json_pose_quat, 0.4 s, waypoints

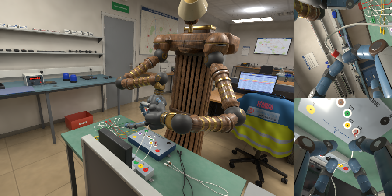R 513 77 212, 19 -1 -98, 15 99 2, 38, tips 0 -29 179, 29 0 179, 0 29 179, -29 0 179. L 670 136 335, -22 -95 -21, -40 28 -87, 5, tips 0 12 162, 114 0 177, -1 -13 163, -114 0 177. Base. Camera 1219 665 661, -70 -65 -30, -69 72 5
{"right": {"position": [0.513, 0.077, 0.212], "rotation": [0.093, 0.074, 0.993, 0.003], "gripper": 0.038, "thumb": [0.000, -0.029, 0.179], "index": [0.029, 0.000, 0.179], "middle": [0.000, 0.029, 0.179], "ring": [-0.029, 0.000, 0.179]}, "left": {"position": [0.670, 0.136, 0.335], "rotation": [0.213, 0.093, -0.771, 0.593], "gripper": 0.005, "thumb": [0.000, 0.012, 0.162], "index": [0.114, 0.000, 0.177], "middle": [-0.001, -0.013, 0.163], "ring": [-0.114, 0.000, 0.177]}, "base": [0.000, 0.000, 0.000]}

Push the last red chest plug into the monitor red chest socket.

{"right": {"position": [0.529, 0.057, 0.229], "rotation": [0.207, -0.008, 0.978, 0.005], "index": [0.028, 0.000, 0.179]}, "left": {"position": [0.670, 0.135, 0.334], "gripper": 0.000, "thumb": [0.000, 0.006, 0.157], "middle": [-0.001, -0.003, 0.155]}}
